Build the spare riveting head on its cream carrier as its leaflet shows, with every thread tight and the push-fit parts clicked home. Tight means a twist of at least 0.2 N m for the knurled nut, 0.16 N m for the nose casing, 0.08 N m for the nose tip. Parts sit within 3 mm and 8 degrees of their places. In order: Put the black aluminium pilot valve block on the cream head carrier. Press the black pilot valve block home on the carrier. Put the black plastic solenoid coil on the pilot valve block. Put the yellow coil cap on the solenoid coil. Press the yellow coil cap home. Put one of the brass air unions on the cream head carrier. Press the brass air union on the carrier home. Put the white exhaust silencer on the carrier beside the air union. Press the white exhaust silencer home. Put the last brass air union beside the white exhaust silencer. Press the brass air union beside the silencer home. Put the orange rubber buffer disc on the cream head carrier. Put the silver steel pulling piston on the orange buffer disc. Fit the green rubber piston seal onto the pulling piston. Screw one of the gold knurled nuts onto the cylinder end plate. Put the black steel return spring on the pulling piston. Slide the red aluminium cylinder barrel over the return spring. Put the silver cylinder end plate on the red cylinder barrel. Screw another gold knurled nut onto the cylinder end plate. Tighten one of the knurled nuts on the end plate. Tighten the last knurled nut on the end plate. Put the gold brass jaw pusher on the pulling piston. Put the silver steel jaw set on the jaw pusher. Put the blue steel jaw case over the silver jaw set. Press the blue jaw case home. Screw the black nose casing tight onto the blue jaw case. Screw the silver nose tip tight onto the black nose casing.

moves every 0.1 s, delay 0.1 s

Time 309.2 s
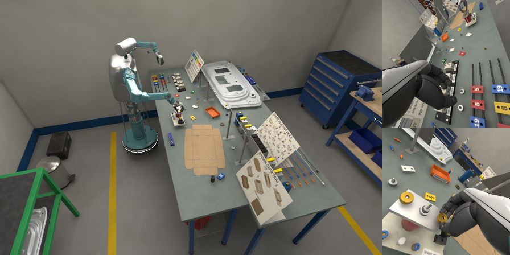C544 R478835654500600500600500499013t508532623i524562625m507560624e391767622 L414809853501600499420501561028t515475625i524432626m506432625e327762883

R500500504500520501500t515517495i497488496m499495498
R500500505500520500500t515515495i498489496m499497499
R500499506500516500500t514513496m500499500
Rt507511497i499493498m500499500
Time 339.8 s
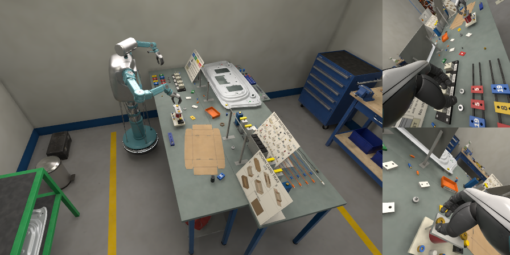C544 R469827682499600500600501510021t516530624i524565625m506565625e398769625 L414809853501600499420501561028t515475625i524432626m506432625e326762883

R475513544500488500500t500509498i499494499m500495499
R473517548500487500500t500501500i500498500m500497499
R473517548500487500500t501506498i500497499m500496498e520513516
R473517548500487501500t500496501i501502500m500501500
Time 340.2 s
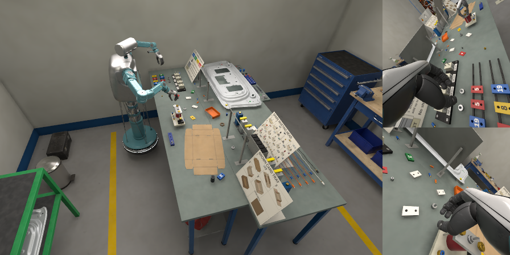C544 R459832701500600500596500527015t515533623i523562625m506563625e404774630 L414809853501600499420501561028t515475625i524432626m506432625e327762883

R474517548500487500500m500501501
R473518548500487500500i500502501
R473517548501486500500
R473517548501486501500
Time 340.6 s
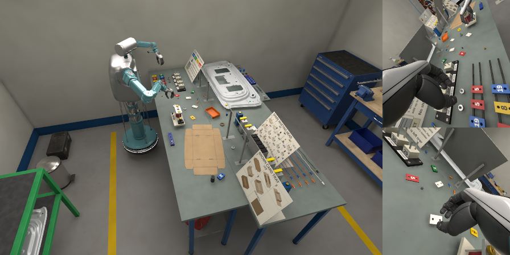C544 R448839721500600499589500545019t515530624i524564625m506564625e413783640 L414809853501600499420501561028t515475625i524432626m506432625e327762883

R473517548500487500500e520522534
R473518548500487500500e519521537
R474517548500487500500
R473517548500487500500
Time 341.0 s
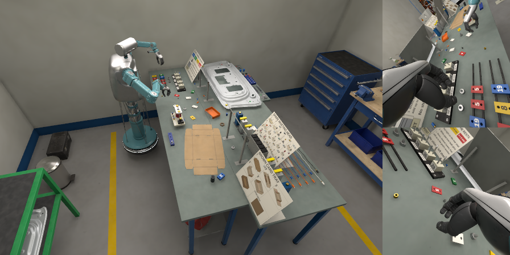C544 R436846741500600500579501561019t515530624i524564626m506564625e421793655 L414809853501600499420501561028t515475625i524432626m506432625e327762883

R473516547501487500500
R476515542501488500500
R480513536500490500500e505512533
R485509526500493500500e504507525
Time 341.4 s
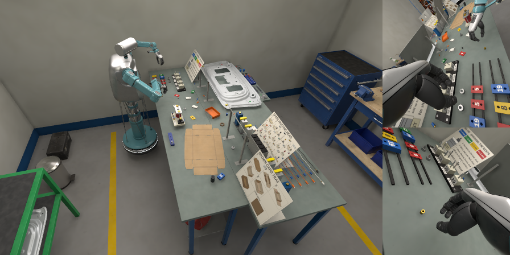C544 R426853760500600500567500574019t515530624i524564626m506564625e424801671 L414809853501600499420501561028t515475625i524432626m506432625e327762883

R491505516501495500500
R495503507
R498501502
hold
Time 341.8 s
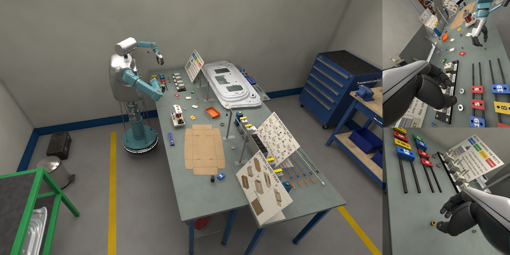C544 R422855766500600500562500578019t515530624i524564626m506564625e424802675 L414809853501600499420501561028t515475625i524432626m506432625e327762883

hold
R501506500
R501513499
R500521499
